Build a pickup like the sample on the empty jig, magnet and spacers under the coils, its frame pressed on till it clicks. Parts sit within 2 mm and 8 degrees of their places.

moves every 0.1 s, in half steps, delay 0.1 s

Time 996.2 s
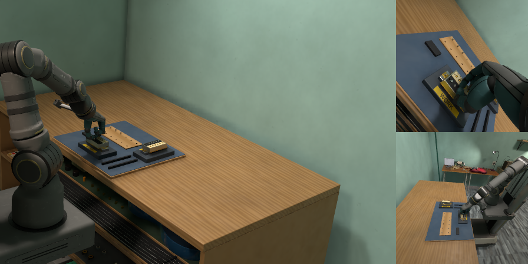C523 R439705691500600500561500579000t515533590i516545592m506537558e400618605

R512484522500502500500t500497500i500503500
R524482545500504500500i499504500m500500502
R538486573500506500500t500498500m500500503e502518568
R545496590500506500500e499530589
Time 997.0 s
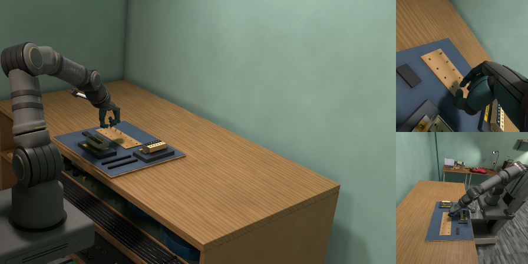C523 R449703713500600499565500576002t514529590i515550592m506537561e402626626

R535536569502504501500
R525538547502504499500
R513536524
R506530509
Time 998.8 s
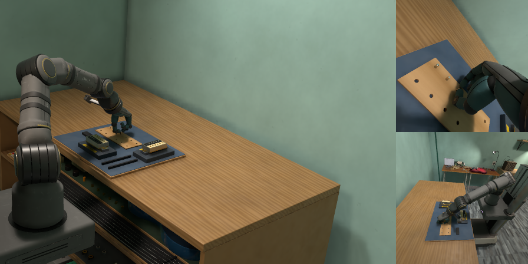C523 R456713728500600500568500574000t514531590i515548592m506537562e406637642

Rt500503500i500495499
Rt500500499i500498499
Rt501501499m500500499
Rt501502498i501497498m500500497
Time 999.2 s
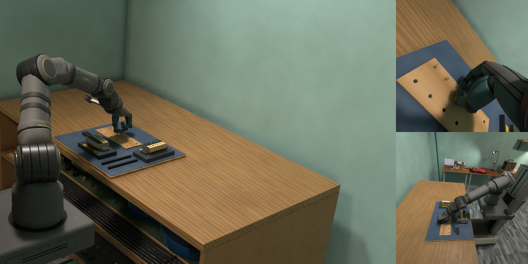C523 R456713728500600500568500574000t514532591i516545592m506537562e406637642

hold
Rm500500497
hold
hold
R502494499
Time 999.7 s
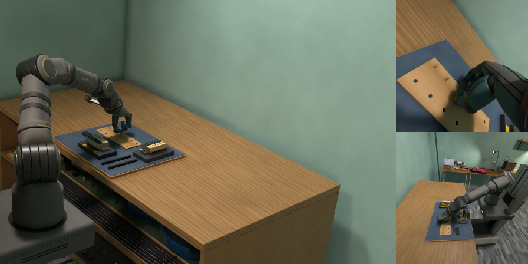C523 R456713728500600500568500574000t515532590i516545592m506537558e406637642

R502490499
R502486499
R498478494
R496466485
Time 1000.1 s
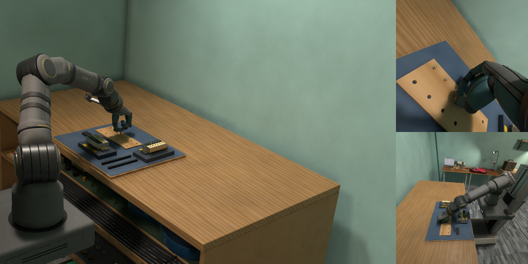C523 R456712728500600500568500574000t515532590i516545592m506537558e406637642

R489458468
R482454449
R473460431
R468466419
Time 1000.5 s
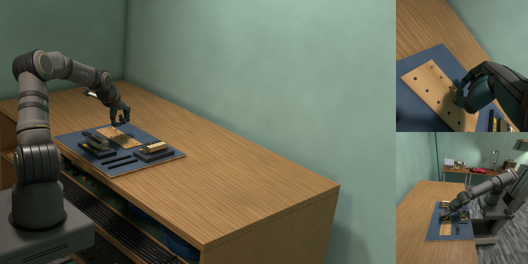C523 R454705723500600500568500574000t515532590i516545592m506537558e404632635

R464476412
R463482408e481460412
R465490408e485468411
R466496412e487474414
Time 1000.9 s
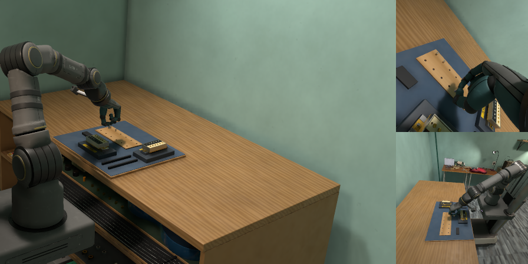C523 R447699705500600501568499574000t515532590i516545592m506537558e400621615

R471504423
R475510436
R484514457
R492514477
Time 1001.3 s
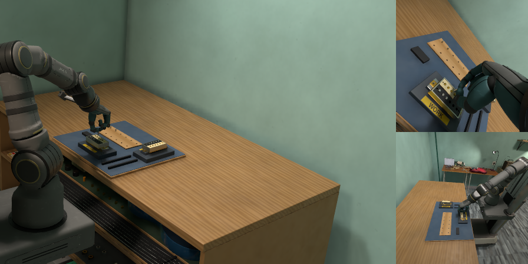C523 R442700692500600501568500574000t515532590i516545592m506537558e398619606

R500510494
hold
hold
hold
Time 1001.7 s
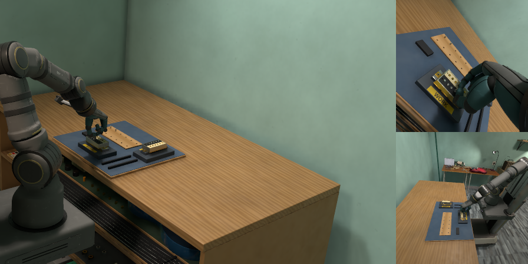C523 R440702690500600500568500574000t515532590i516545592m506537558e397619604

hold
R504500499
R506504498
R506506498
R504508499t500503499i500498500
R500508500
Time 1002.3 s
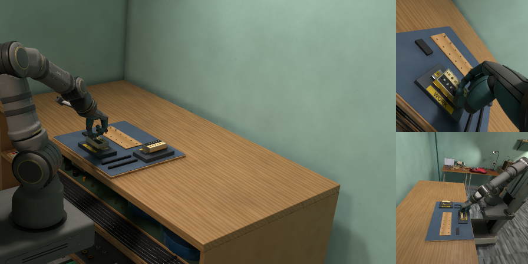C523 R441703689500600500568500574000t515532590i516545592m506537558e397619605

R500510500
R502510499
Ri500497498
hold
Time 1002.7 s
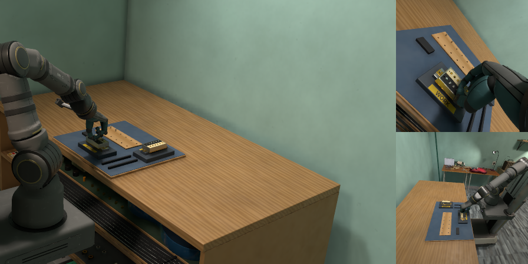C523 R441704689500600500568500574000t515534590i516544592m506537558e397619606

hold
R502496499
R502494499t501500500i500500499m500500501
R502492499t500497501i500504500m500499503
R503490503t500495501i499506500m499500505
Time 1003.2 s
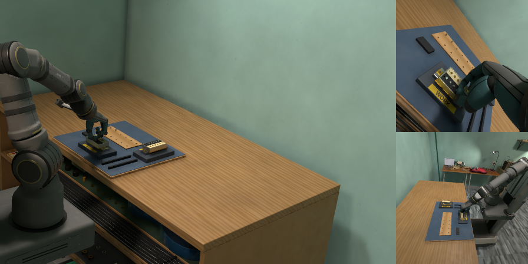C523 R441704689500600500568500574000t515534590i516544592m506537558e397619605

R507486527
R514482554500502500500
R523486585500506500500t500499500
R528496604500506500500i500501500
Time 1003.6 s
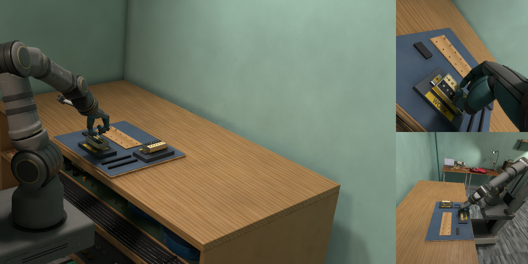C523 R442702694500600500568500573001t515529591i515549592m505537562e398620609

R529508616500506500500
R530514620502506501500
R527522617502506501500
R526528607502506501500
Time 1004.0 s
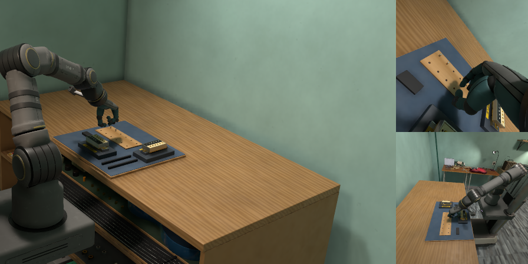C523 R447702715500600499571500570002t515529591i515550592m505537563e399628628

R520538584
R515540558502504499500
R508538531
R503530512
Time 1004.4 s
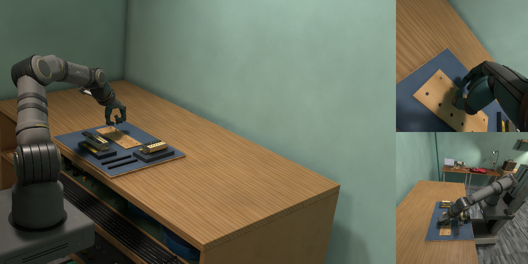C523 R451709731500600499573501568002t515529591i515550592m505537563e403640643

R502520501
hold
hold
hold
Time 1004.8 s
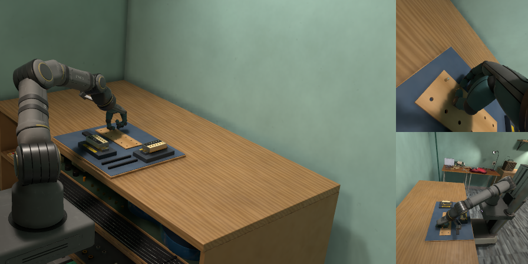C523 R451713733500600500574500567002t515529591i515550592m505537563e403642645

R499498498
Rt500503500i500497500
Rt500505500i500495500
Rt500505500
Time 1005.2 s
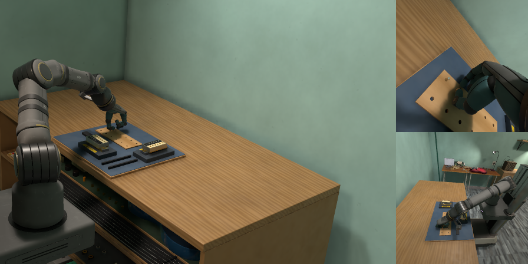C523 R451713733500600500574500568000t515530591i515549592m505537563e403642645

Rt500504500i501495500
Rt500501500i500498500
Rt500501498i500498498m500500499
Rm500500497
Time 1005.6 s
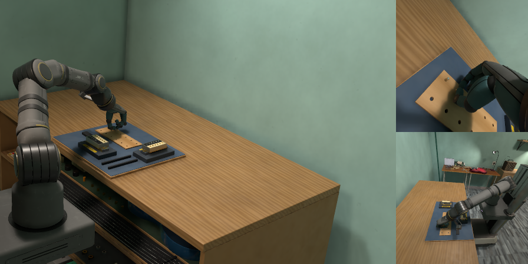C523 R451713733500600500574500568000t515533591i516546592m505537562e403642645

Rt500503498i500497498
Rm500500497
hold
hold
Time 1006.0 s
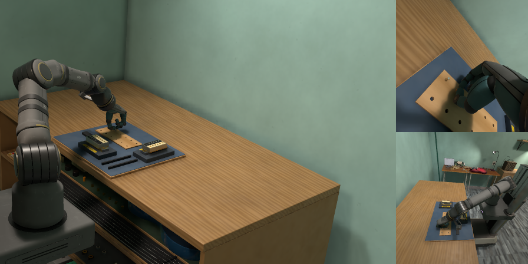C523 R451713733500600500574500568000t514533590i516546592m505537559e403642645

R502496499
R502492499
R502488499
R501484498
R499474490
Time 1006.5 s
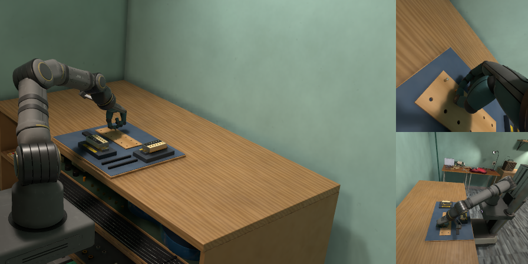C523 R451712733500600500574500567000t514533590i516546592m505537558e403642645

R497464480
R494460460
R491460442
R487464427
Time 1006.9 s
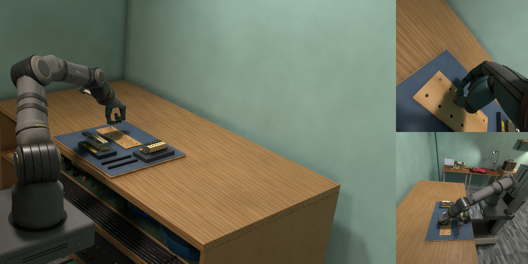C523 R450706730500600500574500568000t514533590i516546592m505537558e402638641

R486470417e479450429
R485478413e482454424
R484484409e487458421
R486488409e493460419
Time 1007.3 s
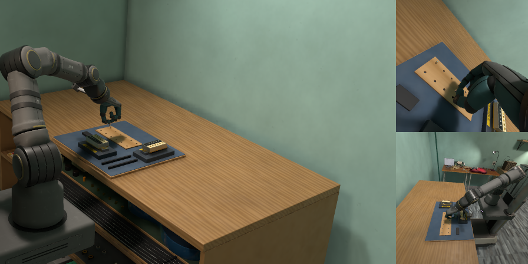C523 R447701715500600500574499568000t514533590i516546592m505537558e398628628

R486492409
R487496412
R487502419
R488508433
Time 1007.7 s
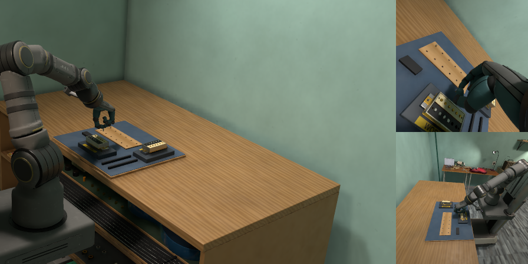C523 R444699698500600501574499568000t514533590i516546592m505537558e398621612

R492512448
R496512470
R501512487
hold
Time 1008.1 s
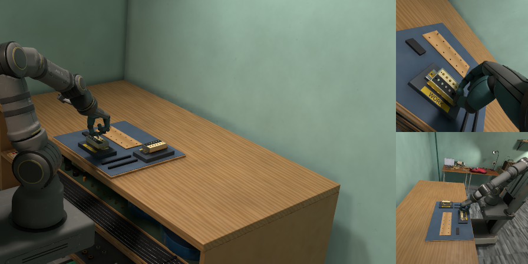C523 R442701688500600500574500568000t514533590i516546592m505537558e396619604

hold
hold
hold
R500502500
R501504498
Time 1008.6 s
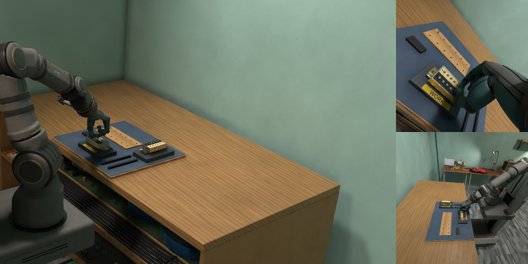C523 R442702688500600500574500568000t514533590i516546592m505537558e396620604

R501508498
R502508499
R502510501
R502510499
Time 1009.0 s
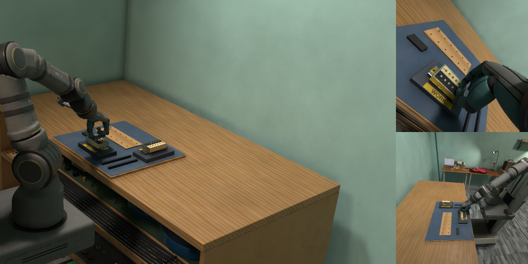C523 R442703687500600500574500568000t514533590i516546592m505537558e396620605

R502510499
hold
hold
hold
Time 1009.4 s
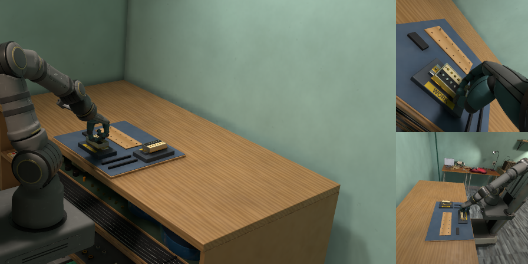C523 R442705687500600500574500568000t514533590i516546592m505537558e396620606

R502498499t501502499i500498499m500500499
R502496499t500501500i500499500
R502492499t500499500i500501500m500500501
R501488504t500498500i500502500m500500501
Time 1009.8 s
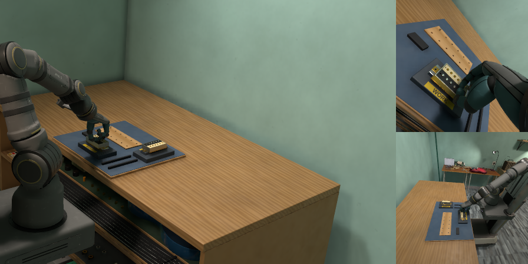C523 R442705687500600500574500568000t514533591i516546592m505537558e396620606

R502484524t500497500i500503500
R505482550t500497500i499503500m500500502
R509486578
R509492597i500502500m500500502
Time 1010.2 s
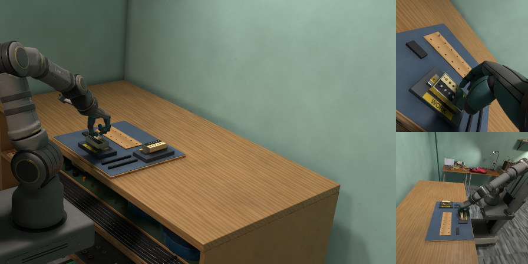C523 R442702693500600499574500567000t514530591i515549592m505536560e396620608

R510500609i500501500m500500502
R510506613
R510512613
R509518611m500500501
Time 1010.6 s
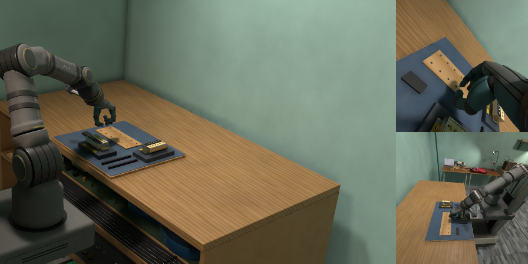C523 R444702714500600499574500567002t514529591i515550592m505536562e397626624

R509522605
R509528597
R508532577
R506536554
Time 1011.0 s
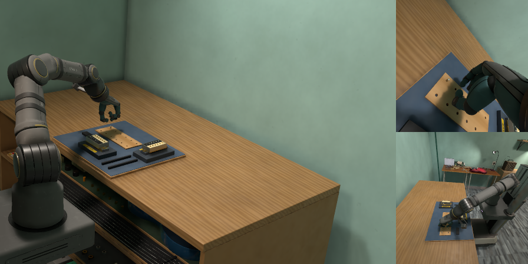C523 R445706733500600499574501567002t514529591i515550592m505536562e401638641

R501534529
R501528510
R501518502
hold
